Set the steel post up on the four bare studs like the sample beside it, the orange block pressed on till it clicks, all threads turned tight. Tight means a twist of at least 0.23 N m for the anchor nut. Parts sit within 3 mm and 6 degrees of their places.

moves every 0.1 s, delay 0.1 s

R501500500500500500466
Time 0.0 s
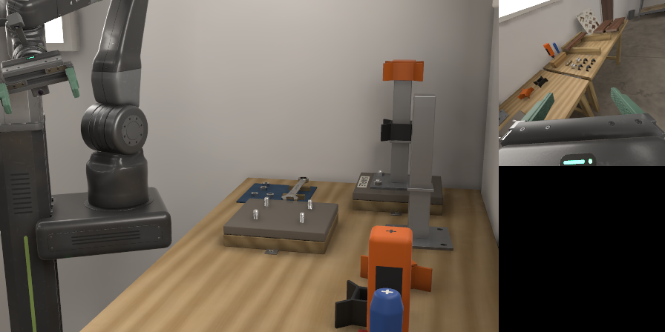C513 R404533537536543417407520470110e431456648

R510499502500498500500
R523498504500494501500
R538497506501489503500
R550496507501485503500
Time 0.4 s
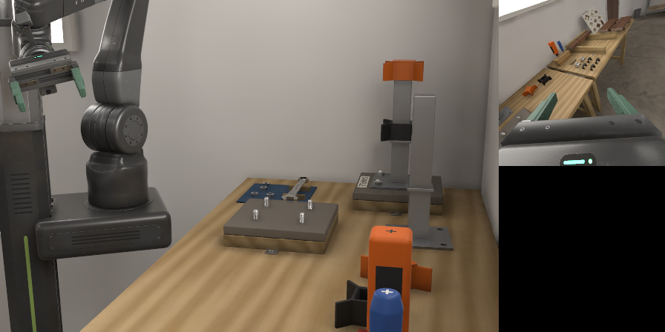C513 R414533538542545421409518461076e431457653

R555494508501483503500
R557494509501482503500
R557493510501482503500
R557493510501482503500
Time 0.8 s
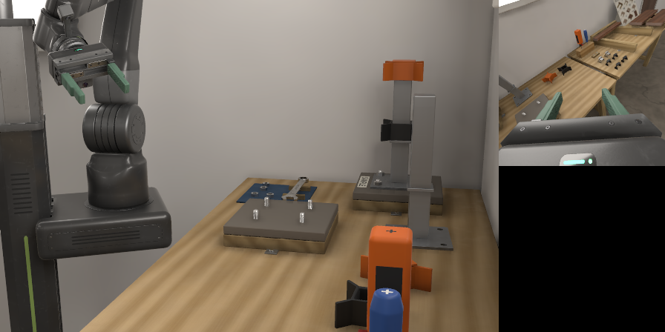C513 R438530542559548435422515440076e421459662

R557493510501481504500
R556494510501482504500
R556494509501483503500
R556494510501484503500
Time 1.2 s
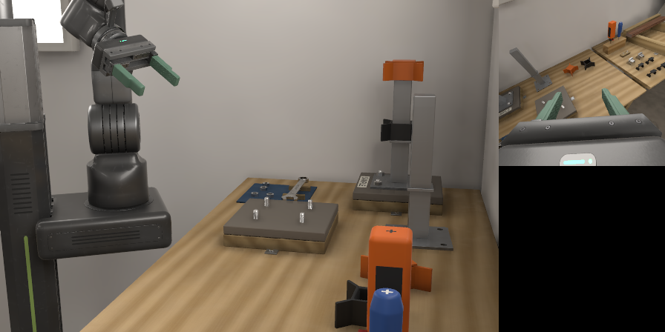C513 R462527546571553453440511421076e409458659

R556494509501485504500
R556494509501486504500
R555495508500488503500
R555495508500489503500
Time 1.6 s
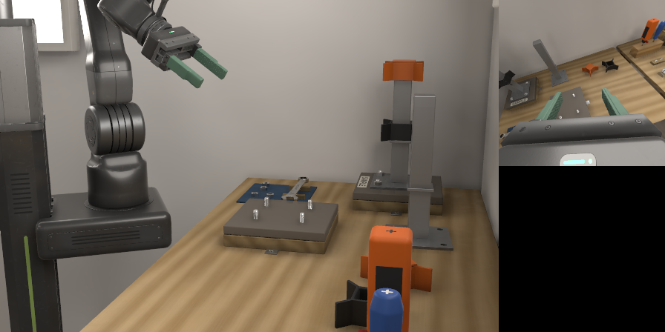C513 R486525550576558469456509411076e404455646

R555495508499490503500
R555495508499491503500
R555496508499493502500
R555496507499494501500
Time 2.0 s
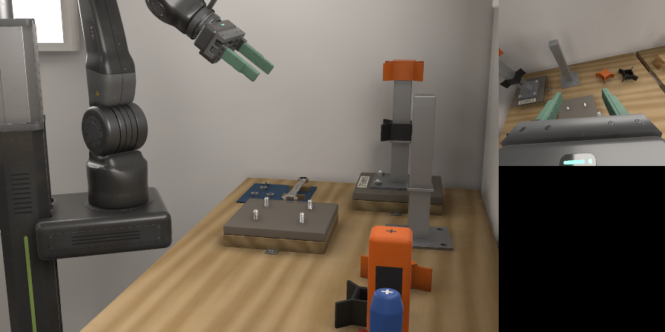C513 R513523554576561479469506405076e409453633

R554497506498495501500
R554498506498496501500
R555499506498496500500
R555500505498496499500
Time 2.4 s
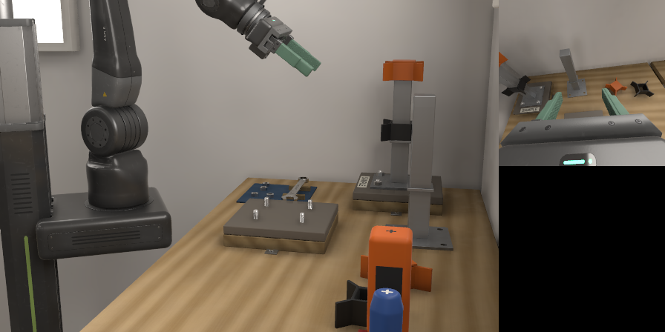C513 R534522557577562482475503403076e422453623

R554501505498497499500
R553503505
R553506504499499499500
R552510502499498499500
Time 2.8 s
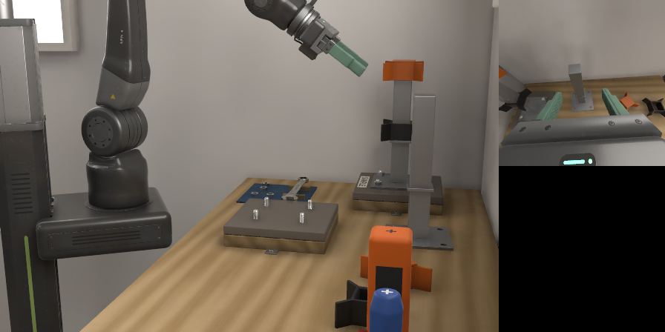C513 R558524559577561483478501402076e440455617

R545515501499499500500
R533518499499500501500
R519514500
R507505500
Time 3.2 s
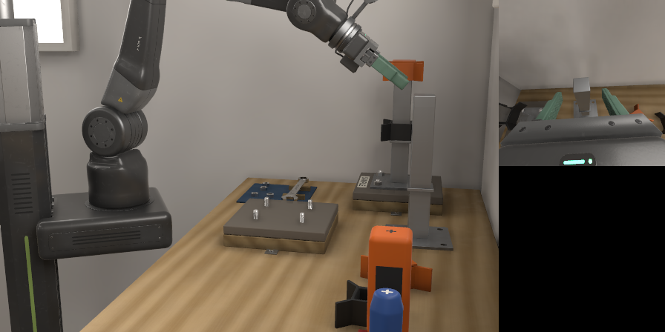C513 R574531559577562483479500402076e454460613

hold
hold
hold
hold
hold
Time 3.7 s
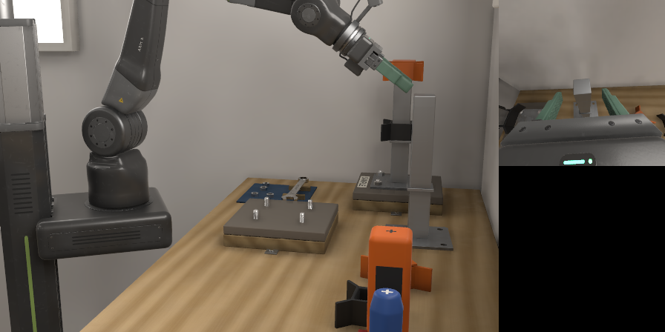C513 R574531558577561483479500402076e455460613

R497498501
hold
hold
hold
R506510499
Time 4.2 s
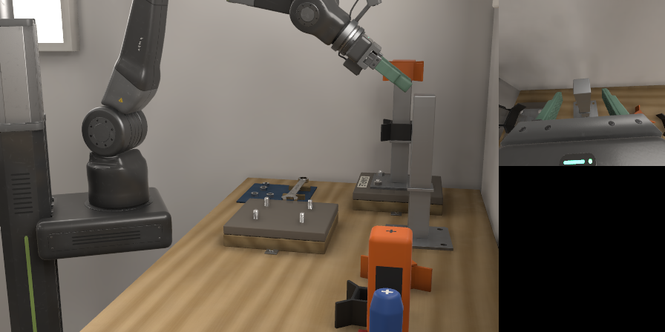C513 R574531558577561483479500402076e454460613

R514521497
R520529496
R521530496
R516525497
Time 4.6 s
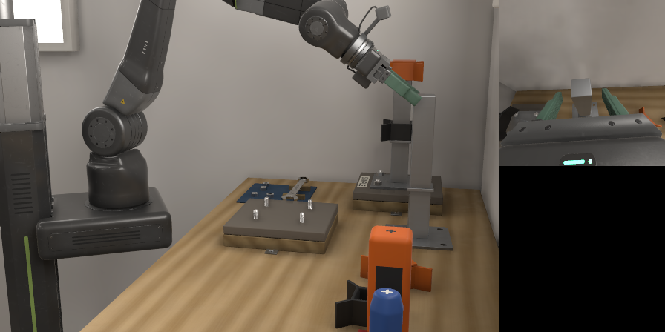C513 R581541557577562483479500402076e464465609

R510515498500500500500
R504505500
R500501501
hold
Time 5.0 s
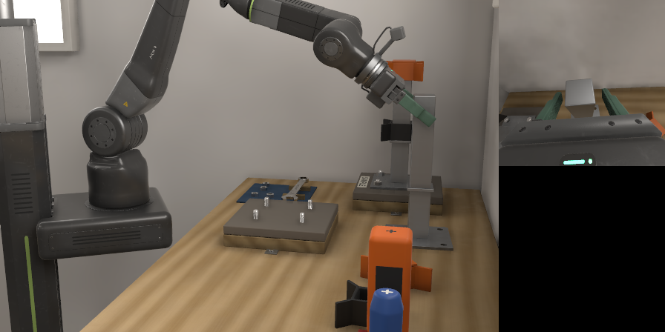C513 R585547556577562483479500402076e468467608

hold
R499499501500500500460
R499498501500500500460
R499498501500500500460
hold
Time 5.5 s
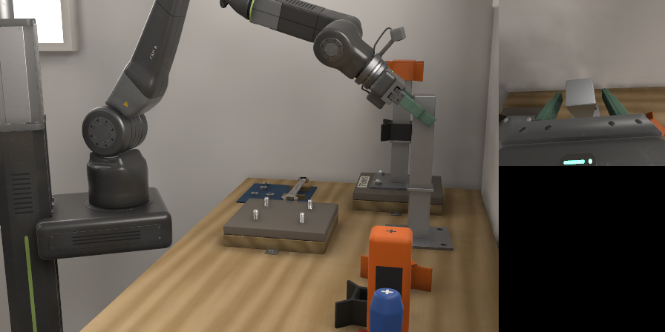C513 R585547556577562483479500402076e469467608

hold
R498499501500500500460
R498499500500500500460
hold
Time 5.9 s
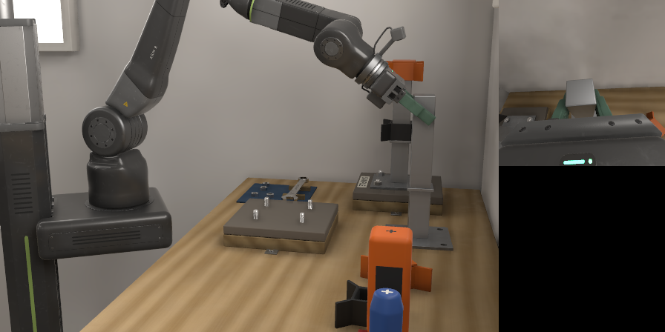C513 R585547556577562484479500402040e468467608

R498498500
R498492500
R498485501
R493476502
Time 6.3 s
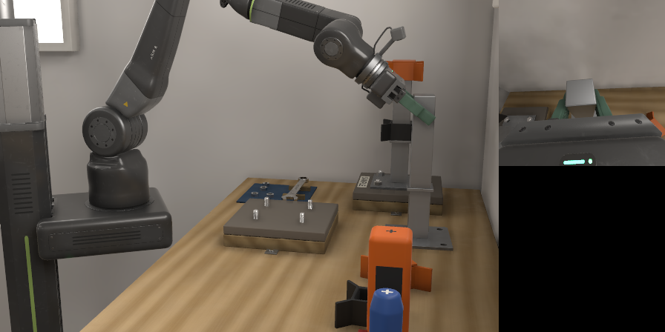C513 R585546556576563484479500402040e468467608

R485467504
R473464507
R464469510
R459474511500501499500
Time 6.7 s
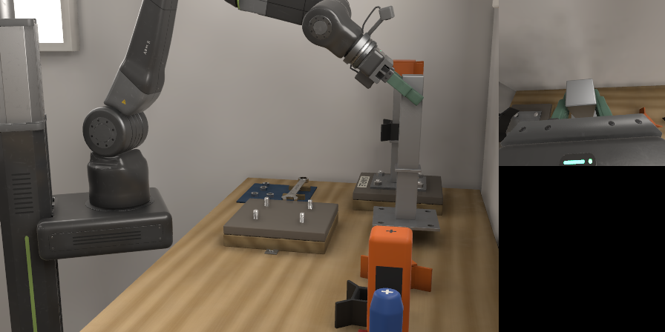C513 R575535558576563484479500402040e456461612

R458477510
R457479509
R457480509499501498500
R456480509
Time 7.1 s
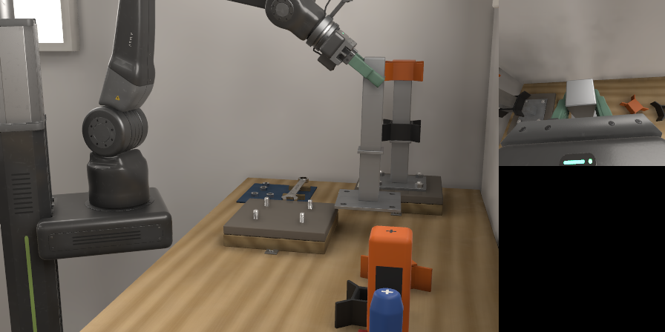C513 R557527562576563483478500403040e439455618

R456480509500501499500
R455482507
R456483506500501499500
R455483505499502498500
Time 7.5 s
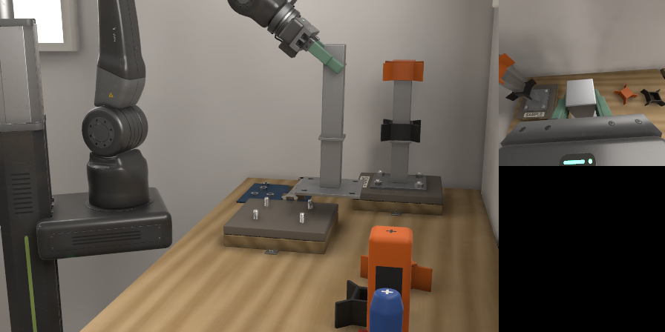C513 R538521565576563482476501403040e421453625

R455485504
R458489501
R465495498
R477502497
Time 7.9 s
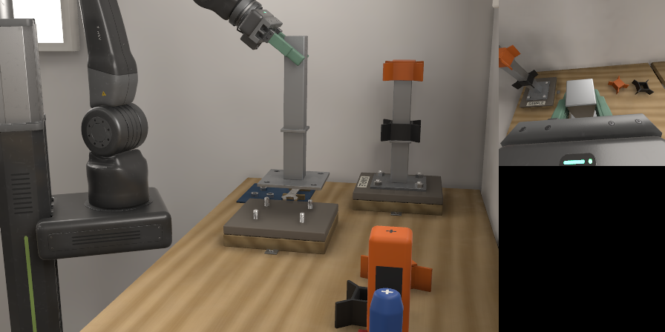C513 R519519565576562481475500403040e407453632

R488508498
R495505499
hold
R498495501
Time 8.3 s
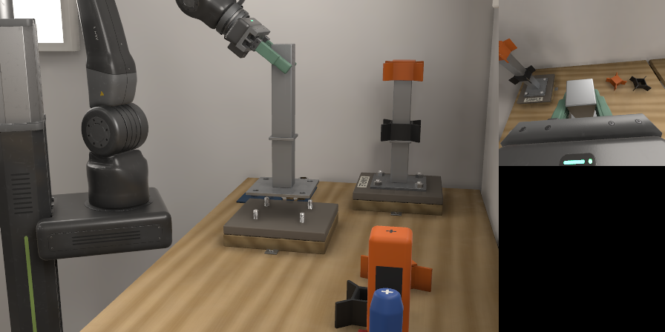C513 R518522564576562481475500403040e406453633

hold
hold
hold
hold
R499496502
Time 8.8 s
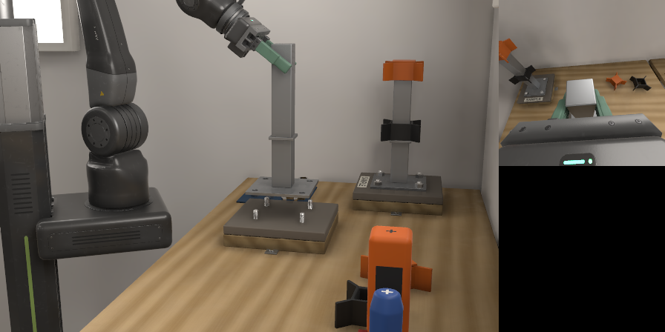C513 R518522564576562481475500403040e406453633

hold
hold
hold
R498503501500501499500
R498511502
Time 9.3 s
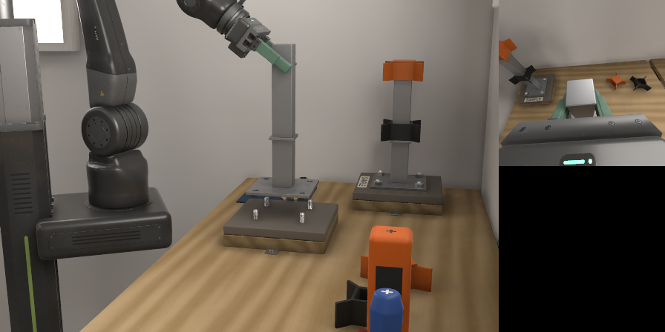C513 R518522565576562480475500403040e407453632

R498514503
R498512502500500501500
R498510501
R498507501
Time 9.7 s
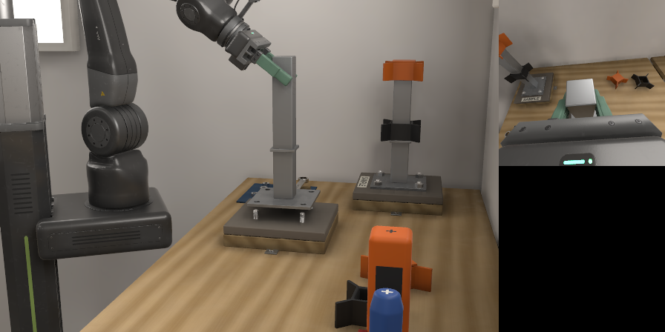C513 R518530565576561480474500403040e409453631

R497504501
R497508502
R498512502
R498515502500500501500
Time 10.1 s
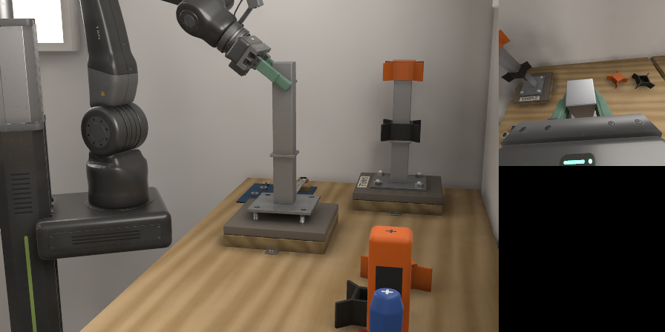C513 R518531565577561479474500403040e410453630

R498516502
hold
hold
R498507502
R498498502
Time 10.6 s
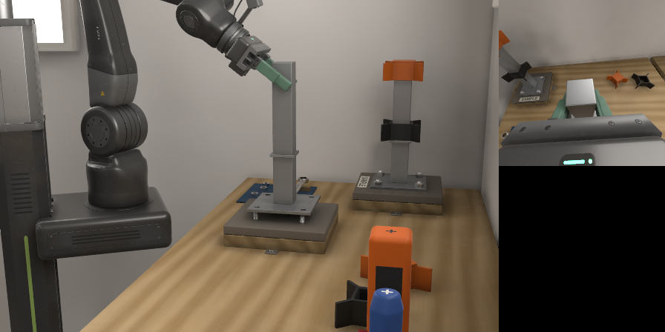C513 R518531565577561479474500403040e409453631

R498489502
R498480501
R498481501
hold
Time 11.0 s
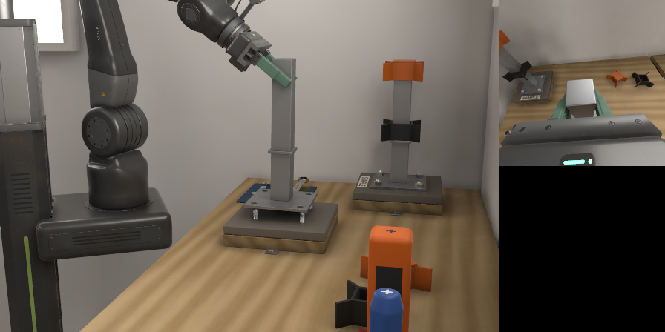C513 R518527565575563480474500403040e408453632

hold
hold
R498501501
R498507501
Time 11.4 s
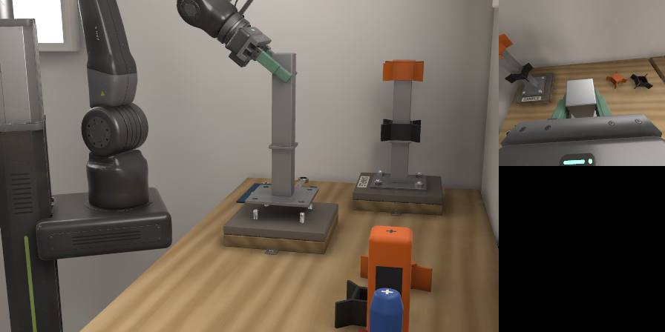C513 R518527565576562480474500403040e408453632

R498509501
R498506501
R498505501
R498505502
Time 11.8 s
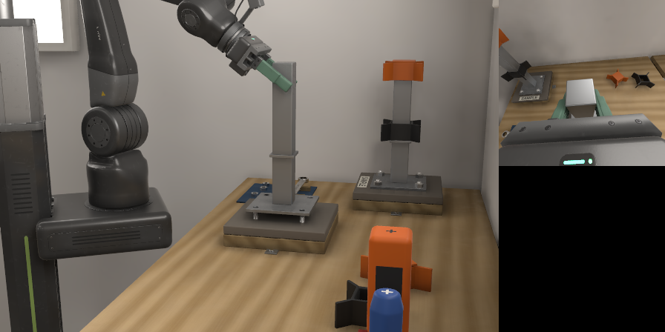C513 R518532565576562479474500403040e410453630

R497506502
R498504501
R498501501
hold
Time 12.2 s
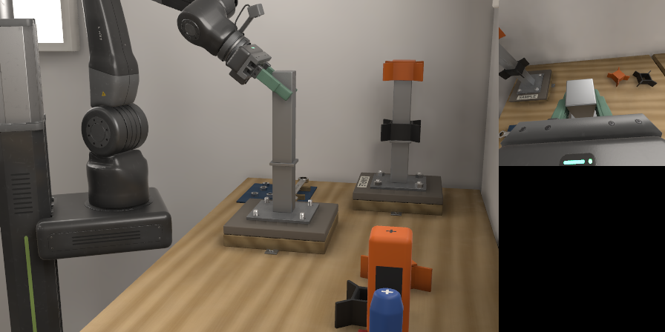C513 R518536565576562480474500403040e412453629

hold
hold
R499500501500500500514
hold
hold
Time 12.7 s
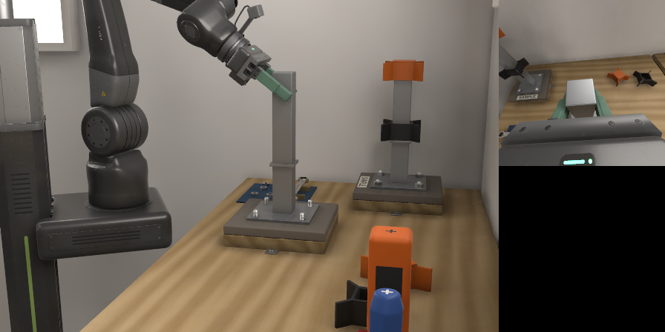C513 R518536565576562479474500403041e412453629

hold
R497501502
R491499503
R483497505
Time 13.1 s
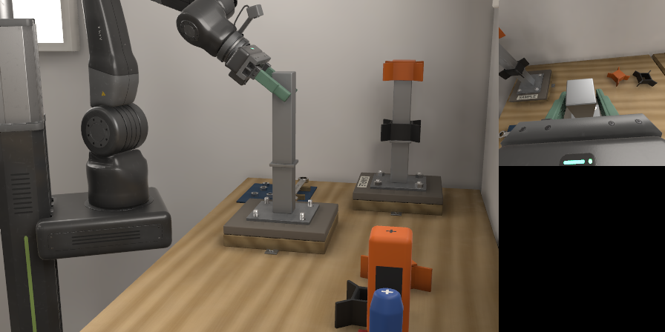C513 R517535565576561479474500403054e410453630

R474495508
R475502514
R485518524500499499500
R496531532501497498500
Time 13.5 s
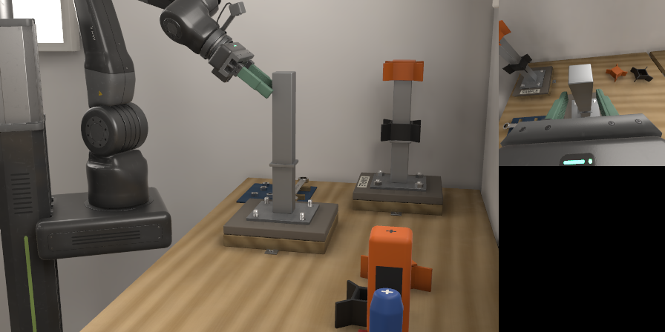C513 R508536570576561479474500403054e401454636

R501536535501496499500
R504536536500496501500
R504536537500497501500
R503535538501497501500
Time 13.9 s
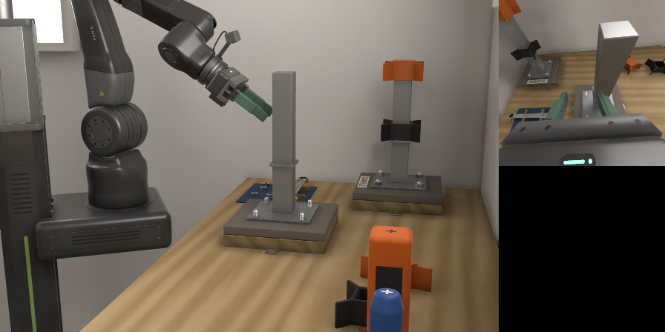C513 R508552585578561484479500402054e404453631

R502534538
R502533537502500501500
R502530536502501502500
R502528535502502503500
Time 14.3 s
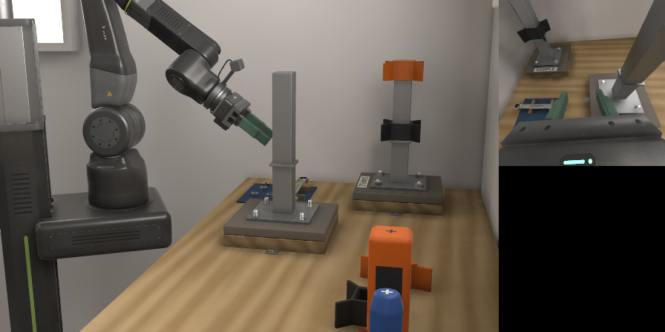C513 R509567601577562486480502402054e415453626

R500529537502503504500
R500531539502504504500
R499532540501506504500
R498532538501509504500
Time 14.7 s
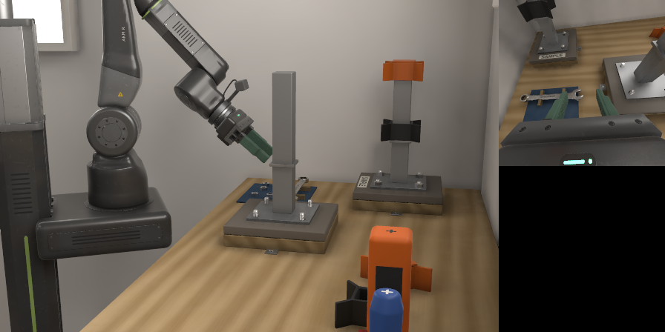C513 R509582620572567481472502404054e434454630

R498531534500512504500
R499528528500514503500
R499522521500513501500
R499515513499510500500
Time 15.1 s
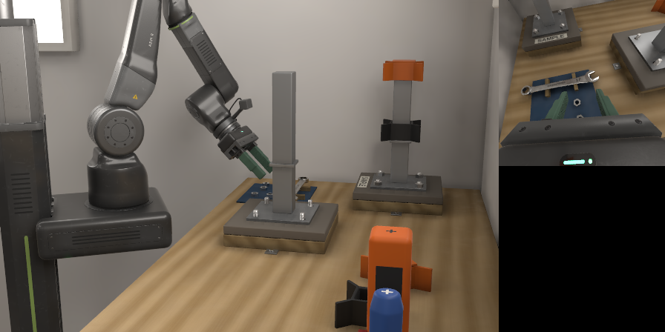C513 R508593631565570469456501410054e453460644

R499507506
hold
hold
hold
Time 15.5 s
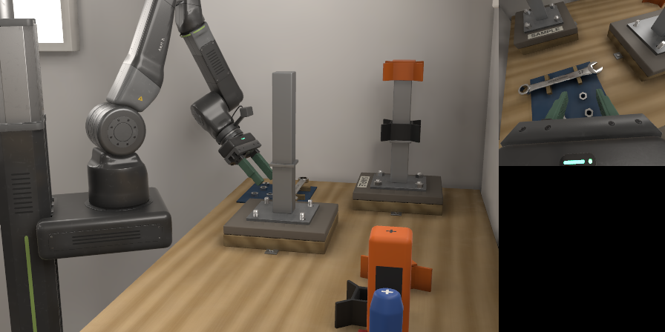C513 R508596634563569464450500413054e456462647

R500500499
R501500498
hold
hold
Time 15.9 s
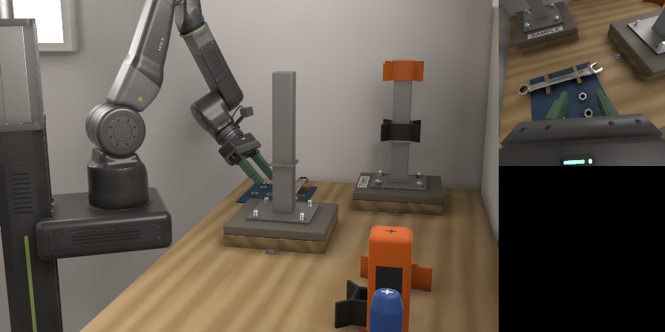C513 R508596633563569464451500413054e456462647

hold
R504510497501500500475
R509519494
R508521495
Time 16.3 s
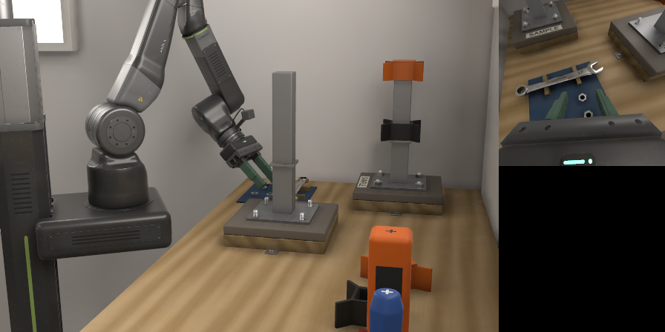C513 R510600632563570465450501413054e462465649

R503516498
R500508500
hold
hold
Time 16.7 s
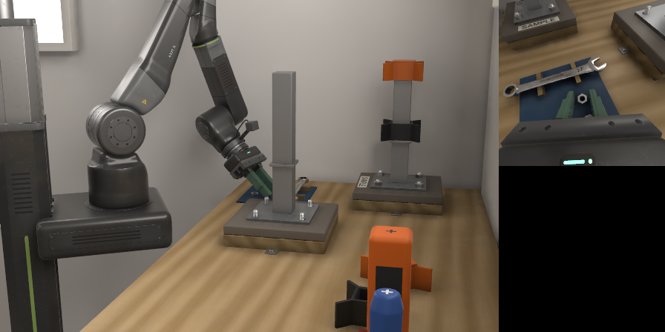C513 R511604632563569465450501413029e468469653

hold
hold
R500501499500500501471
hold
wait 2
